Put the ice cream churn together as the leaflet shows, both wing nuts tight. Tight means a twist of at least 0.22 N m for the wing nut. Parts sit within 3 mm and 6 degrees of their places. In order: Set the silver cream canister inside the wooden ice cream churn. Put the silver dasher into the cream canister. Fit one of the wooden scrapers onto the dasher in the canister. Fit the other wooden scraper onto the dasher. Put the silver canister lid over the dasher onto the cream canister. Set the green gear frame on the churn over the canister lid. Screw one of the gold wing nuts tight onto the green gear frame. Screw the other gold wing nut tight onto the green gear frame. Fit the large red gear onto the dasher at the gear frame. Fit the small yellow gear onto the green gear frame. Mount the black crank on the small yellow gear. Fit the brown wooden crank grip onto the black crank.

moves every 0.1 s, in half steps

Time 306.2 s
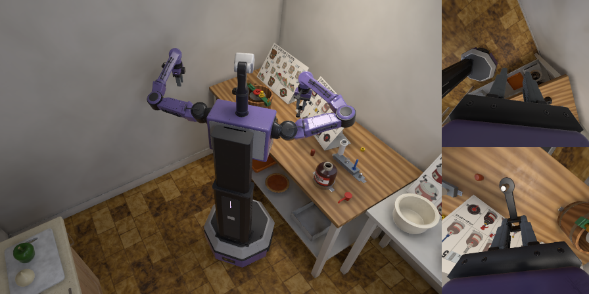C547 R610819628500600500407500536025e647771553 L420813694500600500518500598036e395789621

hold
hold
hold
hold
L500498500
hold
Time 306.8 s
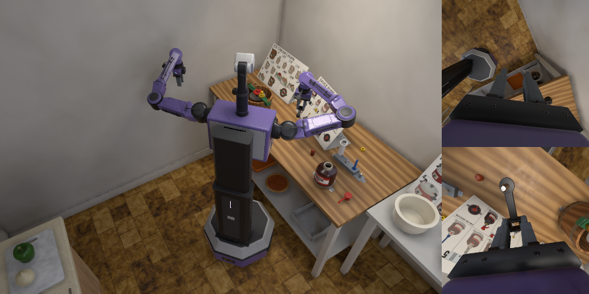C547 R610819628500600500407500536025e647771552 L421813695500600500518500598036e395789621

hold
hold
R475496534500510500500
R451492569500520500500
R429490597500528500500
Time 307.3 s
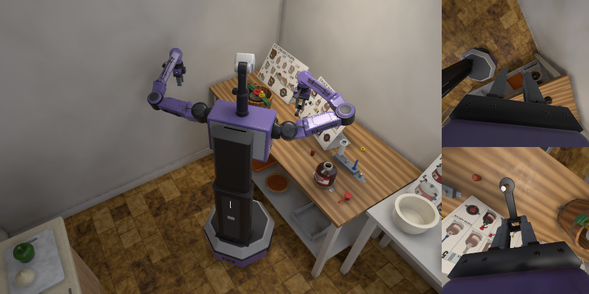C547 R608819632500600500409500541025e646768558 L421812694499600500518500598036e395789621

R422490606502530499500e453446617
R419490605502532499500e447456613
R418492601503532501500e440466611
R417494599503532501500e432468605
R413494599504532501500e424474601
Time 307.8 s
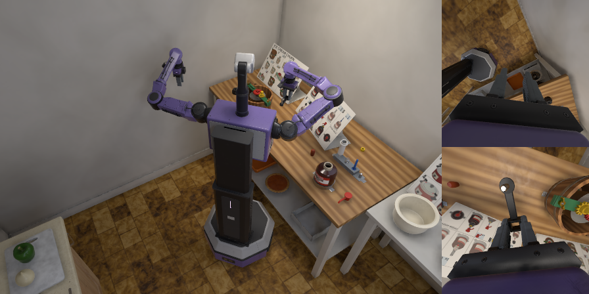C547 R591817653500600499420500560025e634758582 L421812695499600500518500598036e395789621

R410496597504532499500e417478597
R408496596502530499500e411486593
R405498593503532501500e405492589
R406500592503532501500e399502584
R408508592504532501500e396512579
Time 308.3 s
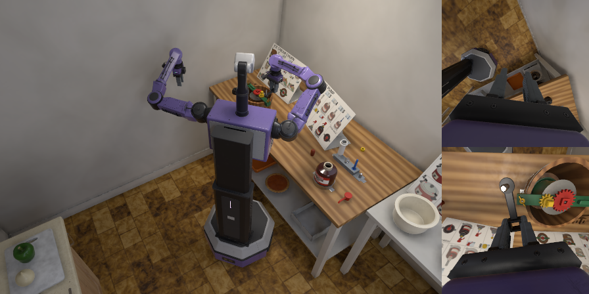C547 R572816673501600500436500577025e615755601 L421813695499600500518500598036e395789621

R411522589503530501500e396524573
R425540573503526501500e413534561
R444552554503518501500
R470542529502512499500
R487522513
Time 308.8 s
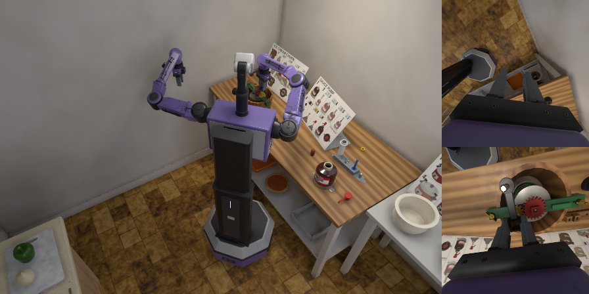C547 R557824687501600500450500586025e597761613 L420813695500600500518500598036e395789621

R499506503502502499500
R500500500
hold
hold
hold
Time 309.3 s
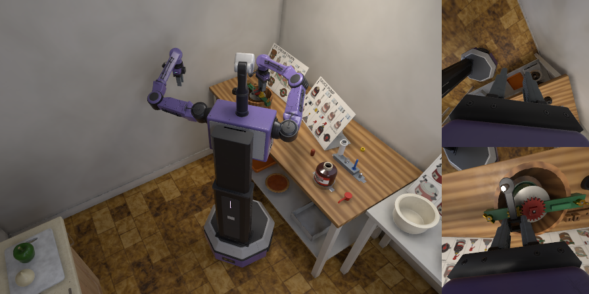C547 R557825687501600501450499587025e597761613 L421813695500600500518500598036e395789621

hold
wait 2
R499504496499500503500
R500508494
R501512496499502503500
R501516497
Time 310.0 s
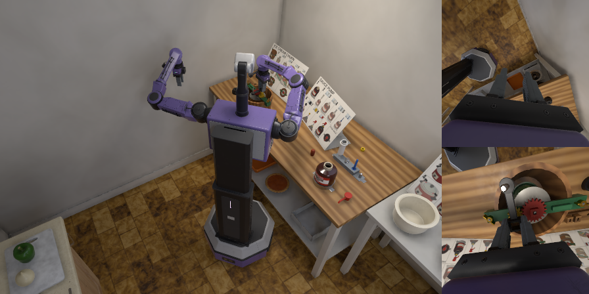C547 R557826687500600501451499587025e597761613 L421813695500600500518500598036e395789621

R499516498
R499516498
R500512500
R500506500
hold
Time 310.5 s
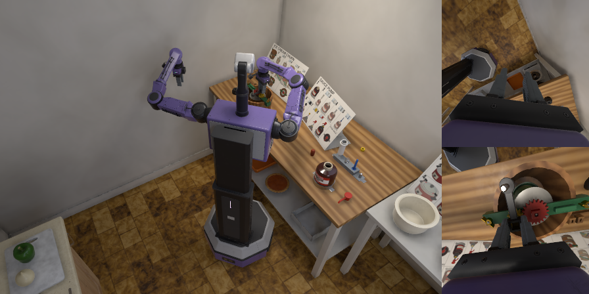C547 R557829687500600501451499587025e598762614 L421813695500600500518500598036e395789621

hold
hold
R500504500
R500512500
R500518500
R500518500
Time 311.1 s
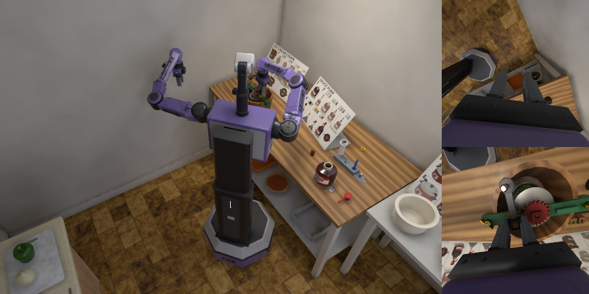C547 R557831687500600501451499587025e598763614 L421813695500600500518500598036e395789621

R499512498
hold
hold
hold
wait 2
R500500500501500502518
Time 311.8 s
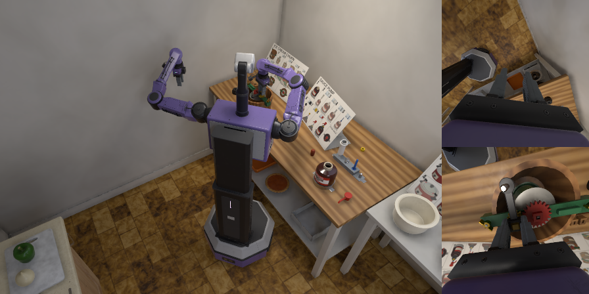C547 R557832687500600501451499587025e598764614 L421813695500600500518500598036e395789621

hold
hold
hold
R502480499
R501448497e498482494
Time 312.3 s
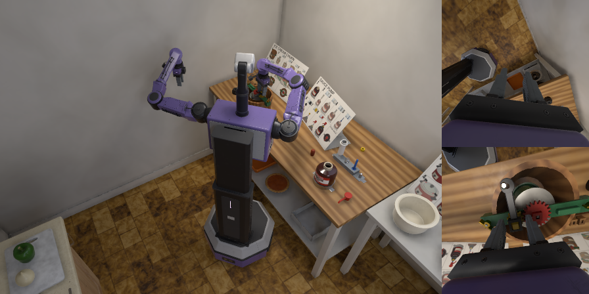C547 R557831687499600501451499587043e598763614 L421813695500600500518500598036e395789621

R513426483498498501505e515470480
R535426454496496501500e546462461
R561450425494492502500e580462444
R582480403493488504500e602470428
R589508392493486504500e611486421
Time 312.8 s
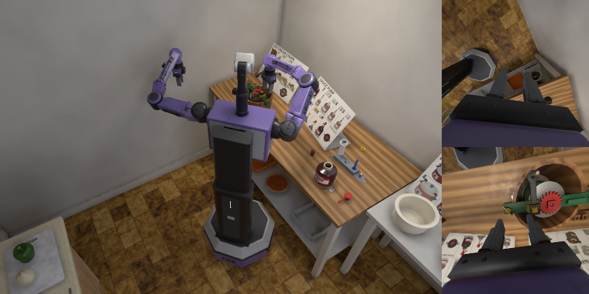C547 R567820675498600499447500585048e609756606 L421813695500600500518500598036e395789621

R590530392491486505500e607502418
R589542392491486505500e603516417
R589548392491486505500e595526413
R589550392491484505500e590532409
R589550392491484505500e583538403
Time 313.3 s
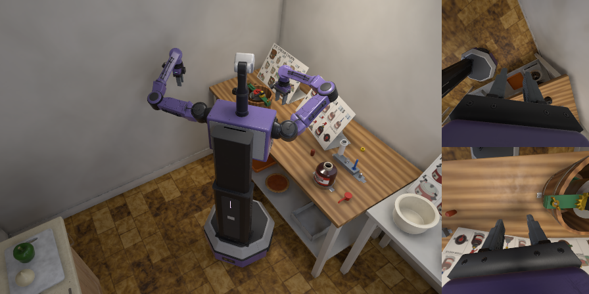C547 R586828653494600494438502579048e631759588 L421813695500600500518500598036e395789621

R589550392492484507500e576544399
R589550394492486507500e566548396
R589552392492486507500e558554390
R589550394493486504500e550558384
R587552393493486504500e540562381
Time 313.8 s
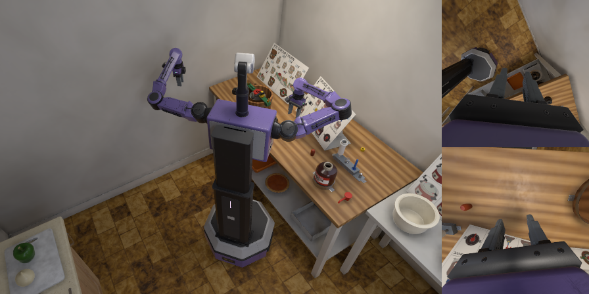C547 R604839631491599489430502572048e645769566 L421813695500600500518500598036e395789621

R584552392494486506500e528570383
R579554389492486507500e520576375
R576556386492486507500
R568558382492484507500
R563558380494484506500
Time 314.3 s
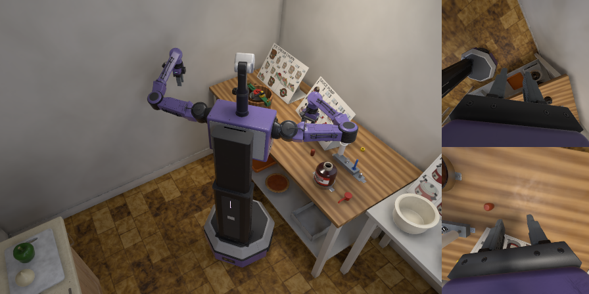C547 R621850608487598484423500564048e649786539 L421813695500600500518500598036e395789621

R559560379494484506500
R556560376494486506500
R544550397493488504500
R527532434
hold
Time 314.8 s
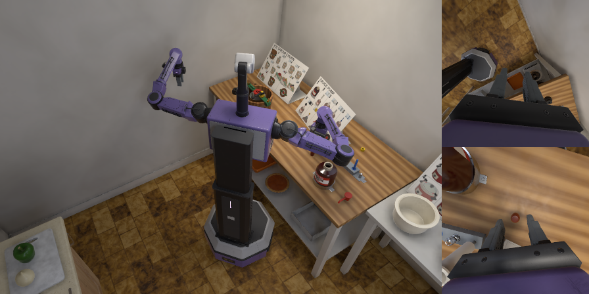C547 R630859588484597480418499558048e641802516 L421812694500600500518500598036e395789621

hold
hold
hold
hold
hold
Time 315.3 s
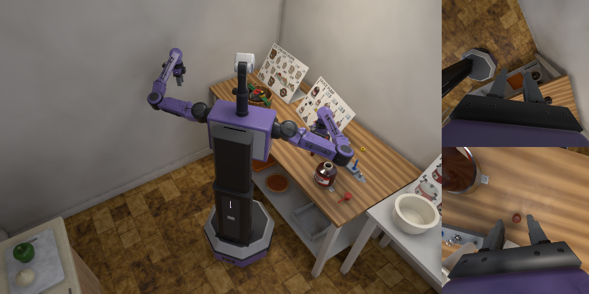C547 R630860588485597479418500557048e640802516 L421812694500600500518500598036e395789621

hold
hold
R500536500
R499568498
R499588498
R501580497
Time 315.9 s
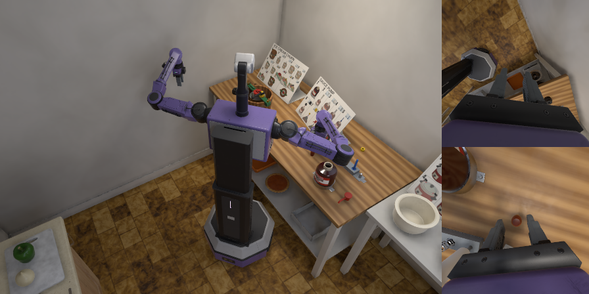C547 R630868588485596478418500557048e641802517 L421813694500600500518500598036e395789621

R502562499
R500542500
R500522500
R500510500
hold
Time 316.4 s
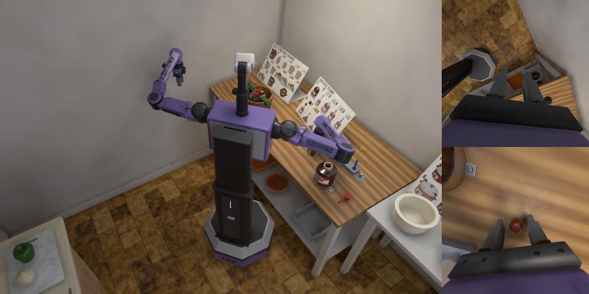C547 R630877588485597479418500557048e642802519 L421813695500600500518500598036e395789621

R500500500500500500460
R500500500500500500460
R500500500500500500460
R500500500500500500490
R500500500500500500490
R500500500500500500490
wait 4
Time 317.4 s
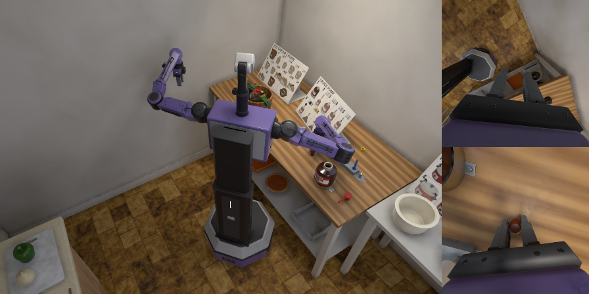C547 R630877588485597479418500557026e642802519 L421813695500600500518500598036e395789621

R491468509500502500500
R478440522500504500500
R456422546502508499500
R436424568501510497500
R422430583501512497500
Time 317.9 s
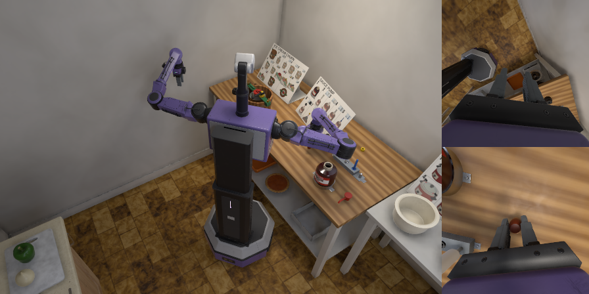C547 R623865596485597480421501561026e645798523 L421812694500600500518500598036e395789621

R414432590501514497500
R412434590502516499500
R411434589502516499500
R411434589504516499500
R411434589504514499500
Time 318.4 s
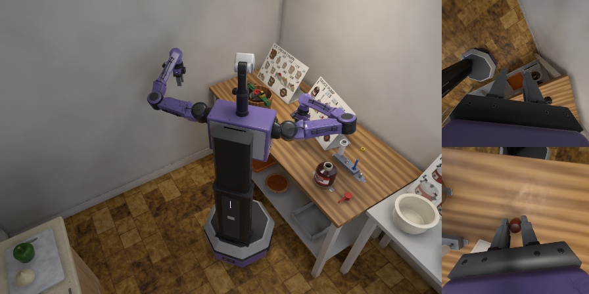C547 R605851614486597482428502569026e649779548 L421812695499600500518500598036e395789621

R409434587504514501500
R409434587503514501500
R408434585503516501500e456434603
R408434585502516499500e449440599
R406434586504516499500e444446592
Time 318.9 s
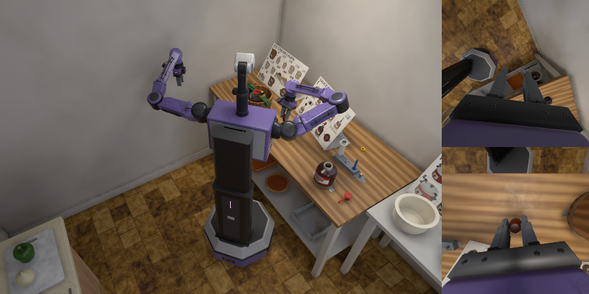C547 R586838631485598485435502576026e641763571 L421813695499600500518500598036e395789621

R406434586504516499500e437450589
R406432586504514501500e430454582
R409432587504514501500e425458578
R409432587504514501500e419462573
R411432589502516499500e414466571
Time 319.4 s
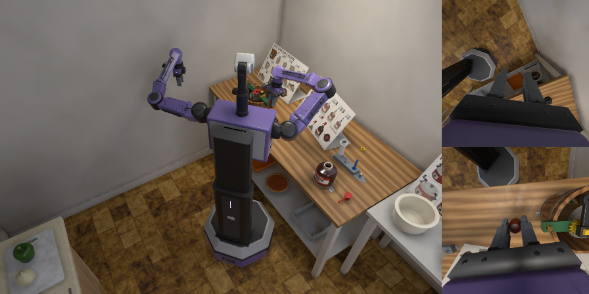C547 R566824649484598488444501583026e626754589 L421813695500600500518500598036e395789621

R411432589502516499500e411472568
R412432590504516499500e408478565
R412432590504514501500e402484560
R414434590504514501500e397492558
R416444589504514501500e394502554
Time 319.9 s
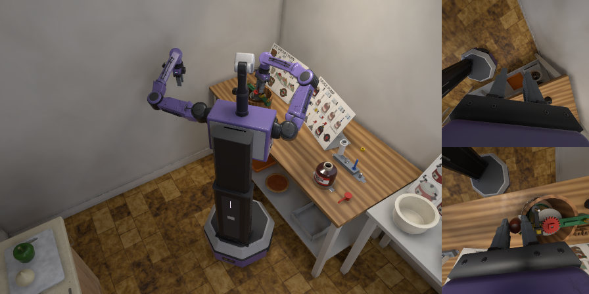C547 R548810667484598490453501588026e606749602 L421813695499600500518500598036e395789621

R424464582504514499500e399514553
R449508561
R476546535503506501500
R497552516
hold
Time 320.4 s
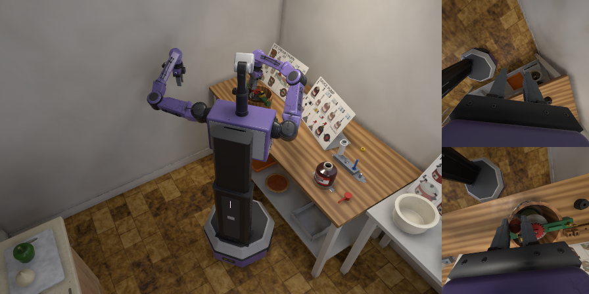C547 R539814677484598492457500590026e593753610 L421813695500600500518500598036e395789621

hold
hold
hold
hold
hold
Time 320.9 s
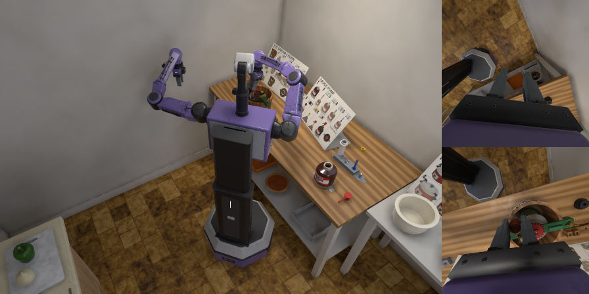C547 R539814677483598493458500591026e594753610 L421813695500600500518500598036e395789621

hold
hold
hold
R499504498501500497500
R499510498503500497500
R499516498503500497500
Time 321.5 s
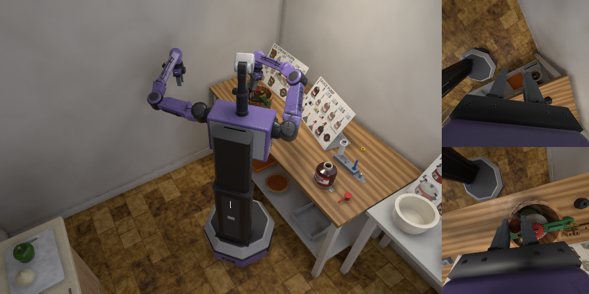C547 R540815677484599493458499591026e593753610 L421813695500600500518500598036e395789621

R502516499
R502516499
R503516501
R502512499
hold
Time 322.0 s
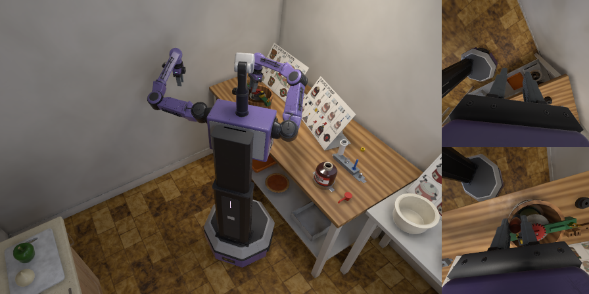C547 R540818677485599494458499591026e594754610 L421813695500600500518500598036e395789621

hold
R500500500
hold
hold
R500510500
R502520499
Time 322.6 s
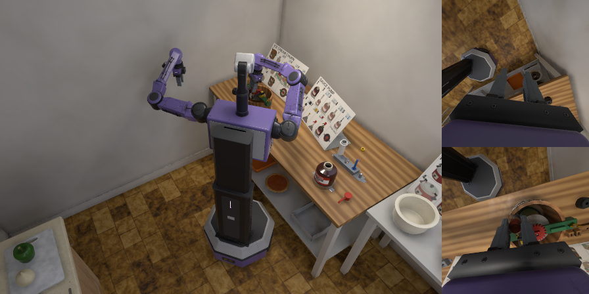C547 R540819677485599494458499591026e594754611 L421813695500600500518500598036e395789621

R503528501e508516506
R503530501
R503530501
R503528501
R503520501
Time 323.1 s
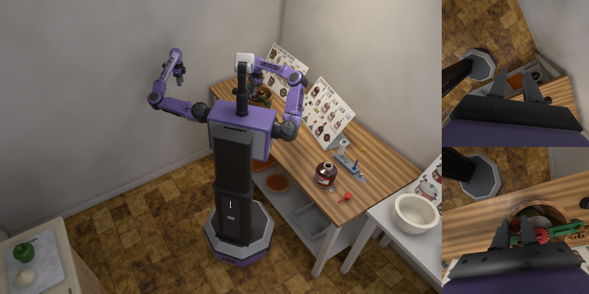C547 R540825677485599494458499591026e595757612 L421813695500600500518500598036e395789621

hold
hold
hold
R502502499500500500520
hold
hold
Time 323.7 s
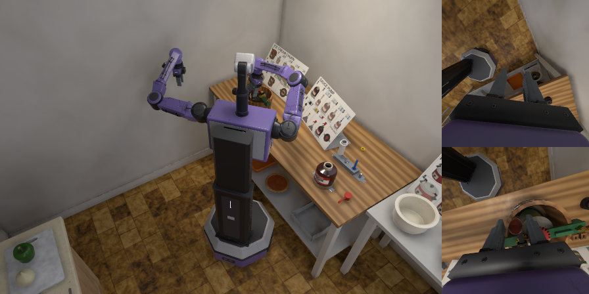C547 R540826677485599494458499591046e595757612 L421813695500600500518500598036e395789621

hold
R500494500
R497470499
R492444494
R478422480
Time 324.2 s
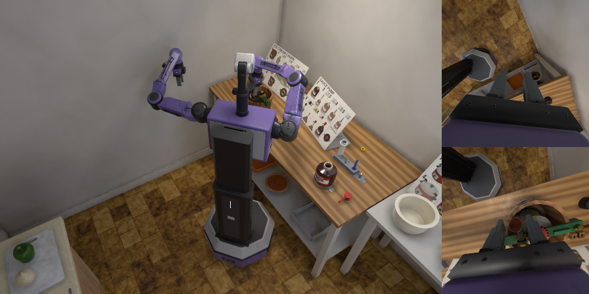C547 R540822677485599494458499591046e594755611 L421813695500600500518500598036e395789621

R461420460e490458476
R443436437e491454472
R433458425e491458473
R449478441e493470479
R472490467500500500500e497486491
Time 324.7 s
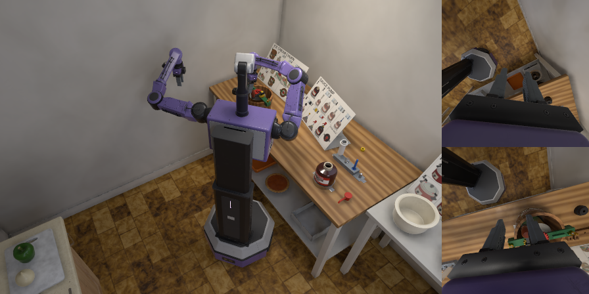C547 R529810666485599495458499591046e592746606 L421812694500600500518500598036e395789621

hold
hold
hold
hold
hold
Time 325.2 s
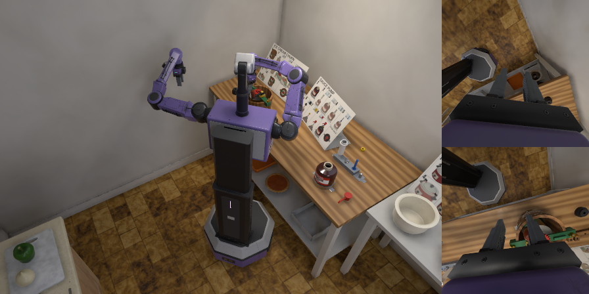C547 R529810664485599495458499591046e593746605 L421813695500600500518500598036e395789621

hold
hold
hold
hold
hold
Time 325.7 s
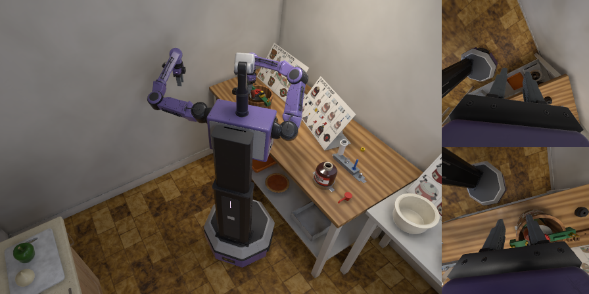C547 R529810664485599494458499591046e593746605 L421813695500600500518500598036e395789621

hold
hold
R500500500
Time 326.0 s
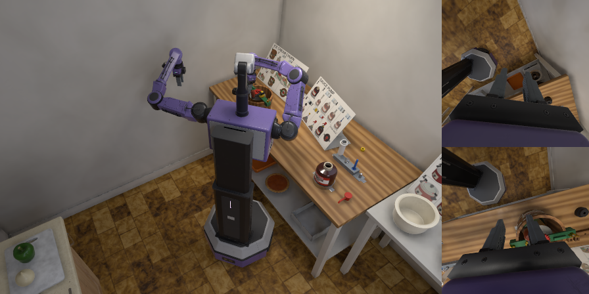C547 R528810664485599495458499591046e593746605 L421813695500600500518500598036e395789621

done
